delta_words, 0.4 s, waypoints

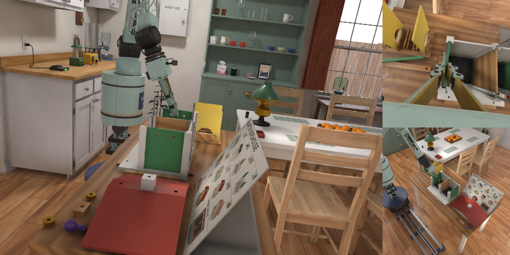R -41 325 1348, 43 90 -4, -9 0 -100, 5. Base. Camera 496, 3 28 96, 99 -11 0

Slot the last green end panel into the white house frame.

R down 1 cw 1 open 14
